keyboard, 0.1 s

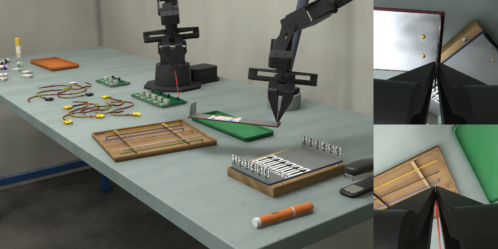R -39 271 1417, 8 96 -28, 100 -7 5, 1. L 197 332 1133, -13 96 -24, 96 6 -28, 1. Camera 427, -1 29 96, 100 2 0

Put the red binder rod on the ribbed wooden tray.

R> d2 s7 e4 x1 L> d2 w2 q4 x1
